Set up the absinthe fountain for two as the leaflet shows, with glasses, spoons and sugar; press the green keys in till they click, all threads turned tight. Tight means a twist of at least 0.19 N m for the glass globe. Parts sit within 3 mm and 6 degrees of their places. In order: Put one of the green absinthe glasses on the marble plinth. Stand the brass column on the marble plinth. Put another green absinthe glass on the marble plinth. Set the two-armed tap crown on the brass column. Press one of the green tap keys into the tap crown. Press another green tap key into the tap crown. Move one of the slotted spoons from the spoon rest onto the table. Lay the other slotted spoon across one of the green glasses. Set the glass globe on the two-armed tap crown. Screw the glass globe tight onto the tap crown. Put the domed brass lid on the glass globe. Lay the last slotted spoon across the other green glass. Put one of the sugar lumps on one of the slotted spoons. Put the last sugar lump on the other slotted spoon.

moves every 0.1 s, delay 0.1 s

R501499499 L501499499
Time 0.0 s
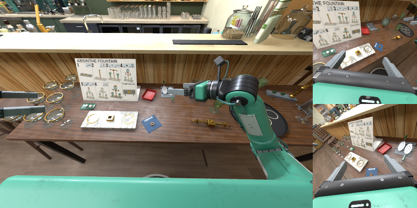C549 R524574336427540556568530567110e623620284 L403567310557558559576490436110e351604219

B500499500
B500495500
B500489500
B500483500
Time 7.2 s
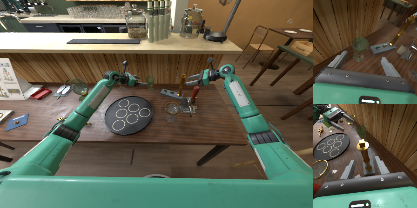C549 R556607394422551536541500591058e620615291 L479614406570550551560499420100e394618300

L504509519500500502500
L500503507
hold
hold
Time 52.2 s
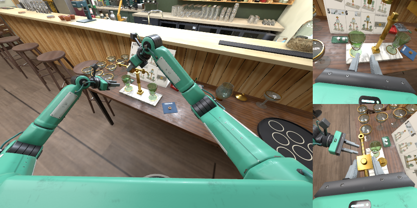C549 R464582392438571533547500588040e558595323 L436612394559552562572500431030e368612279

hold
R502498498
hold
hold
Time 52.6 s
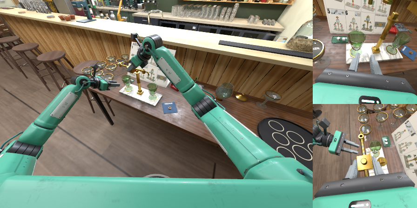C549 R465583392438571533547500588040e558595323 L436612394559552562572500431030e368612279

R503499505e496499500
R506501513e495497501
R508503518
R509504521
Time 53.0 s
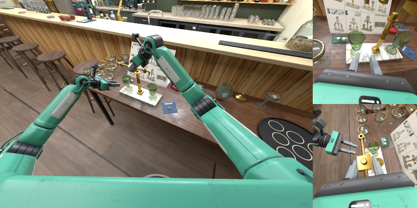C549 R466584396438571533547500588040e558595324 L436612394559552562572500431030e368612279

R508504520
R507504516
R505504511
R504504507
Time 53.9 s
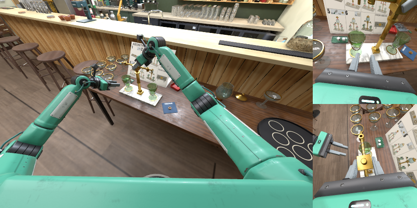C549 R469587406438571533547500588040e557592325 L436612394559552562572500431030e368612279

R501501499
R501503499
R502503498
R502503498
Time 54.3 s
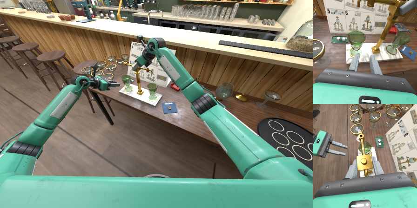C549 R469589406438571533547500588040e557592324 L436612394559552562572500431030e368612279

R501504499
R501503499
R501502499
R502501499
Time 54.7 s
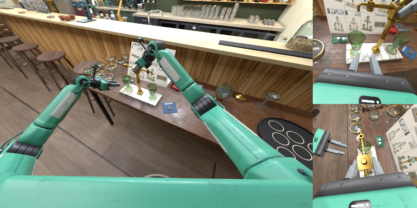C549 R469591406438571533547500588040e558594324 L436612394559552562572500431030e368612279

R502501498
R501500498
R501500499
hold
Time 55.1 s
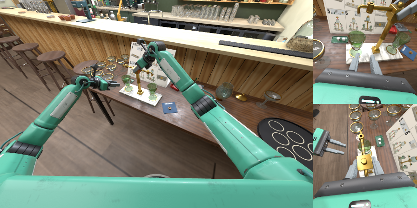C549 R469592406438571533547500588040e558594324 L436612394559552562572500431030e368612279

R501499498
R501500498
hold
R502501499
R502502499
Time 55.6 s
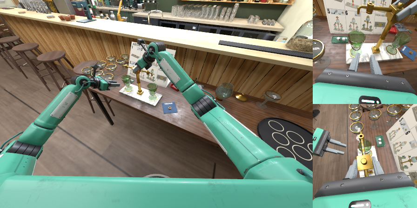C549 R469593406437570533547500588040e558595324 L436612394559552562572500431030e368612279

hold
R501498499500500500500
hold
hold
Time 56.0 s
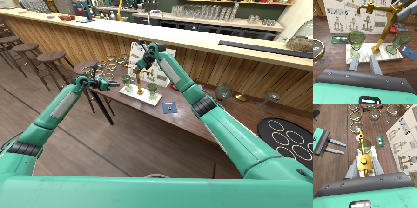C549 R469593406437570534547500588040e558595324 L436612394559552562572500431030e368612279

hold
hold
hold
R501499499500500499528 L504494490500501500500
R502498499 L507489480500503501500
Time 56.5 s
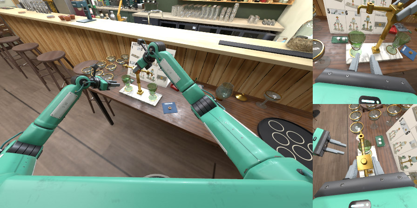C549 R469593406437570533547500588040e558595323 L437612394559552561572500431030e368612279

R507490495 L510485473500504501500
R512481493 L511484470500505500500
R518474491 L510485472500504500500
R522469490500498500462 L509488479499503501500
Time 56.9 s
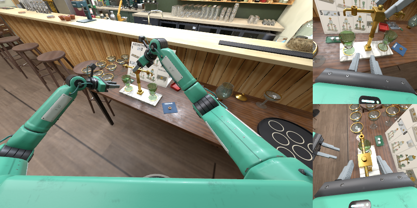C549 R473588404438571533547500588068e560593324 L440606382563552558568500426030e364610275

R526465491500494500500 L505493488
R528463492500490500500 L503497496500501500500
R531462494500486500500e511478506 L501499499
R532462495500484500500e508475506
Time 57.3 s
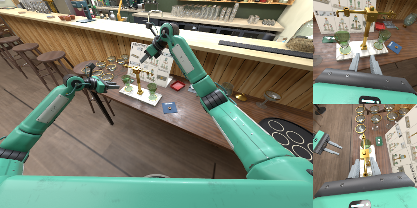C549 R484572401435571527537500593030e567587326 L442604378563553556566500425030e361608273

R534462496500483500500
R533462495500483500500
R529468495500486500500
R522475496500489500500
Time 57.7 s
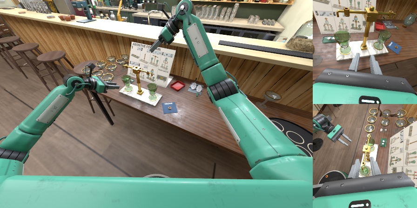C549 R498557399430571510513500599030e572576329 L442604378564553556566500425030e361608273

R512486498
R504495498500498500500
hold
R501499499
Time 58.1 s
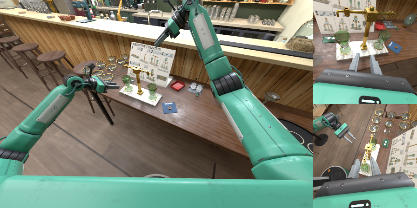C549 R502552399430571504505500600030e573569329 L442604378564553556566500425030e361608273

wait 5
B500499500
B499495499
L502498499 B498489498
B496483497
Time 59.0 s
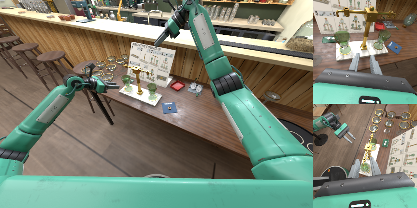C549 R502552399430571504506500600030e574569329 L442604378564553556566500425030e362608273

B495478497
B494473496
B493468495
B492463493
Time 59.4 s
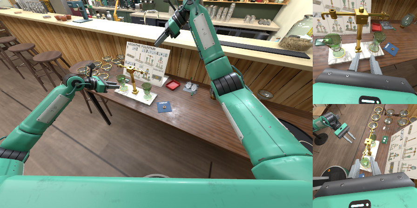C549 R502552399430571504506500600030e573569329 L442604378564553556566500425030e362608273

B491458493
B489453492
B488449491
B488445491
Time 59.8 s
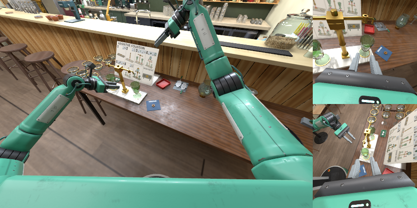C549 R502552399430571504506500600030e574569329 L442604378564553556566500425030e362608273

B487443491
B486439490
B485435489
B485434489
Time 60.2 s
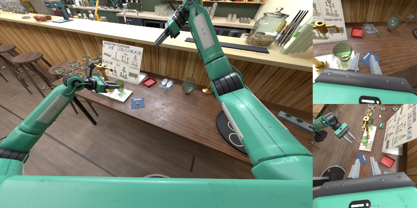C549 R502552399430571504506500600030e574569329 L442604378564553556566500425030e362608273

B485432488
B484430488
B484428488
B484430488
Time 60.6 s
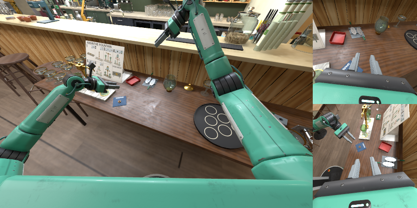C549 R502552399430571504506500600030e573569329 L442604378564553556566500425030e362608273

B484429487
B483429488
L501499499 B484430488
B484430488
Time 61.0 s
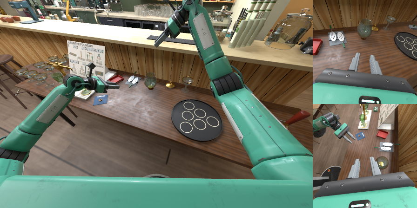C549 R502552399430571504506500600030e573569329 L442604378564553556566500425030e361608273

B485432489
B485434489
B486438489
B487440490
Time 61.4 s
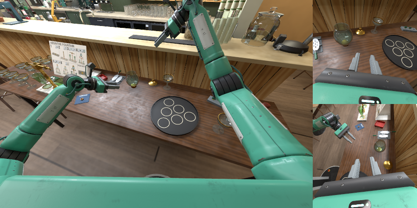C549 R502552399430571504506500600030e572569329 L442604378563553556566500425030e361608273

B488444491
B488447491
B488450491
B489454492
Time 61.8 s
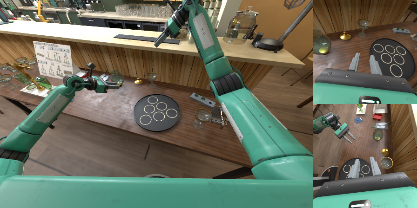C549 R502552399430571504506500600030e572569329 L442604378563553556566500425030e361608273

B491459493
B493465494
B493469495
B494475496
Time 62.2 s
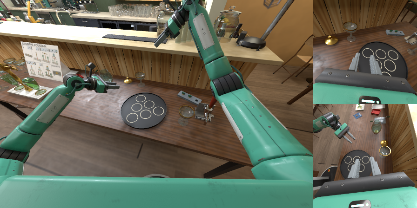C549 R502552399430571504506500600030e572569330 L442604378563553556566500425030e361608273

B496480497
B497485498
B498491499
hold
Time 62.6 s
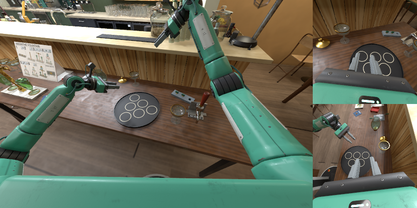C549 R502552399430571504506500600030e572569330 L442604378563553556566500425030e361608273

hold
hold
hold
hold
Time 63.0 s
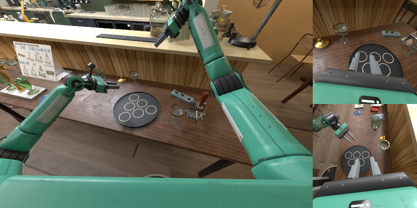C549 R502552399430571504506500600030e573569329 L442604378564553556566500425030e362608273

R514504499500501501500
R525510500
R534519500500502502500
R537525498500502502500
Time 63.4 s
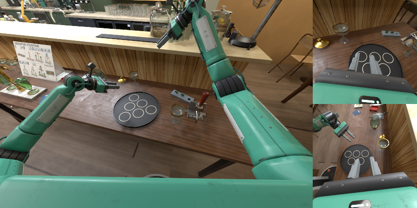C549 R507554399429571505507500600030e577572329 L442604378564553556566500425030e362608273

R538532497500502502500
R536534497500502502500
R535538497500502502500e522533485
R534540496500501502500e520533483
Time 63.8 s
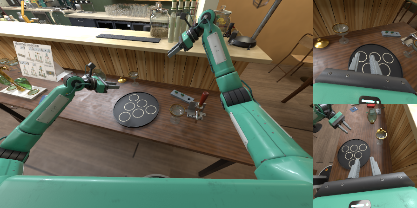C549 R522567398427568508510500599030e589585324 L442604378564553556566500425030e361608273

R532540496500501502500e519530483
R531540497500501502500
R529540497500501502500
R528541496500501502500
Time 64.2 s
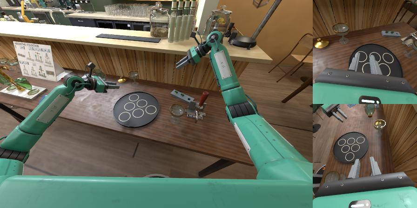C549 R536585397426566509512500599030e598598316 L442604378564553556566500425030e361608273

R528541496500501503500
R527542497500501503500
R524542497501502502500e508521482
R523543497501502502500e505521482
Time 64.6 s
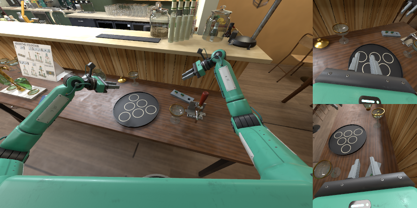C549 R548604396423563511514500599030e605608307 L442604378564553556566500425030e361608273

R522543497500501503500
R521543498500501503500
R517536499501502502500
R512529499500502502500
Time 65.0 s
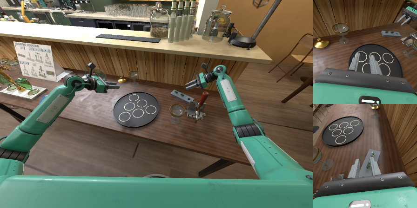C549 R558623395421560513516500599030e608617299 L442604378564553556566500425030e361608273

R506516499
R502504499500500500500
hold
hold
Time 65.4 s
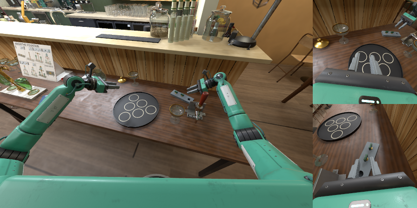C549 R561632395420558514517500598030e609619296 L442604378563553556566500425030e361608273

hold
hold
R499499499
hold
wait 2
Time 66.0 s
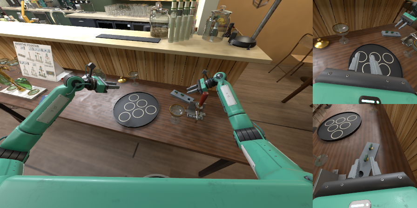C549 R561631396420559514517500598030e609619297 L442604378564553556566500425030e361608273

R495504500500499500500
R488510502500498500500
R484515503
R484515502501499500500
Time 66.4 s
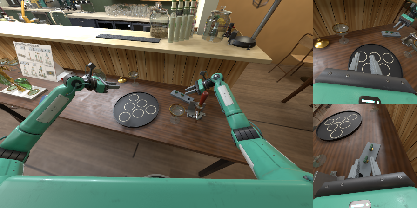C549 R558635396420559512516500599030e607620298 L442604378563553556566500425030e361608273

R486514501
R490510501
R494505500
hold
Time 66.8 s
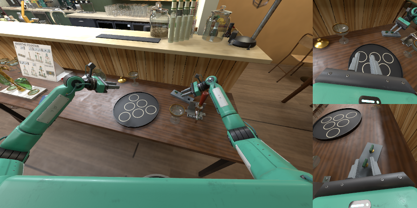C549 R552640397420559512515500599030e603621298 L442604378564553556566500425030e361608273

hold
R501499499500500500470
hold
hold
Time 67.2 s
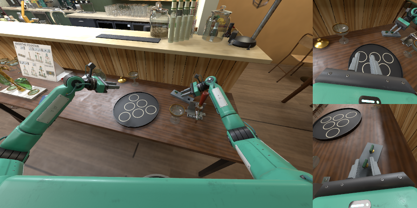C549 R552641397420559512515500599018e603621298 L442604378564553556566500425030e361608273

hold
hold
hold
R500491499 L508506507500503500500
R500482498e498497504 L515515516500507500500
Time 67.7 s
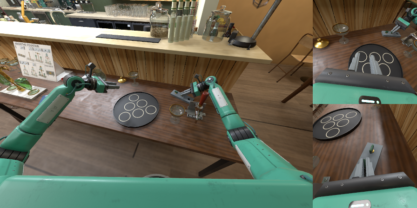C549 R552641397420559512515500599007e603621298 L442604378564553556566500425030e361608273

R499472498 L522522523500510500500
R496466495500501500500 L525524525500511500500
R494459490 L523522523500510500500
R491456485500502500500 L518517518500508500500
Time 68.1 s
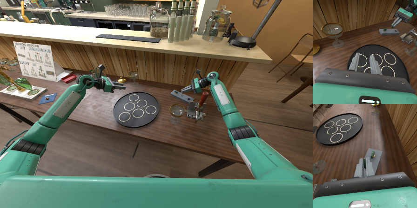C549 R551630396420559513516500599007e604620299 L450613388571553547555500417030e371613283

R488455481e503498500 L510508509501505500500
R485456478500501501500 L503502502
R482458474500501501500
R482461471
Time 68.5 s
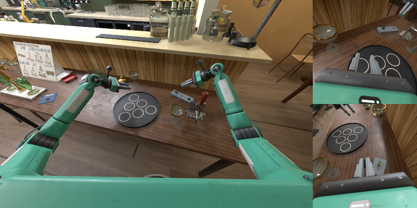C549 R546611389421559515518500598007e607619298 L455618393574553541548500412030e377615288

R482464468
R480466466
R479468464500499500500e497500502
R479471462e495501503
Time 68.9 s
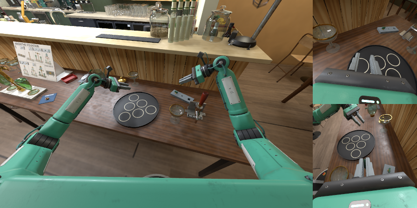C549 R537595376421559516519500598007e609618298 L455618393574553541548500412030e377615289

R478473461500498500500
R478475460500497500500
R476478457499496501500
R475481456499495501500
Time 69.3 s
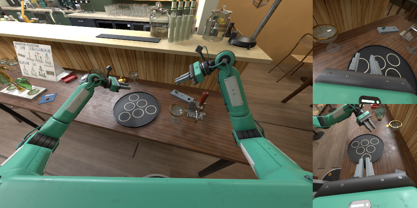C549 R527583359421559514517499599007e608618299 L455618393574553541548500412030e377615289

R475484456500494500500e488501506 L501499499
R476487457500493500500e486502506
R479491462500493500500e488502505
R484494471500494500500e490501504
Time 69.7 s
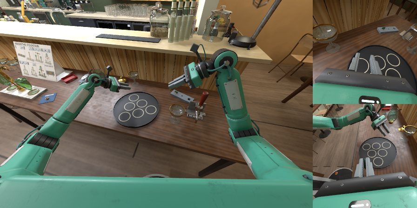C549 R516577341420559507509500600007e604618301 L455618393574553541548500412030e377615289

R491497484500496500500
R498499494
hold
R501499499
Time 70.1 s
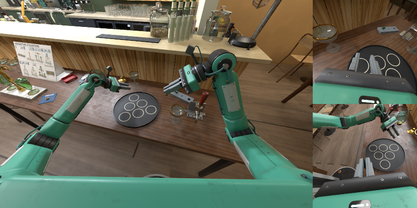C549 R511576333419559503503500600007e601618302 L455618393574553541548500412030e378615289

B500500499
B500503492
B500508478
B500513463
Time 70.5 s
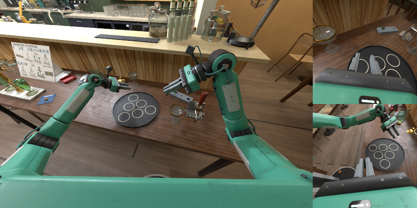C549 R511575333419559503503500600007e600618303 L455618393574553541548500412030e377615288

B500517450
B500520440
B500522433
B501523430
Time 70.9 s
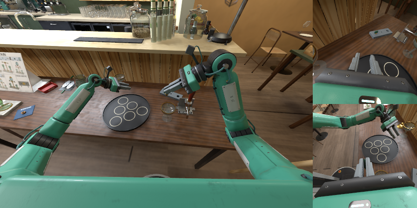C549 R511575333419559503503500600007e600618305 L455618393574553541548500412030e377615286

B501523431
B500521436
B500518446
B500515456
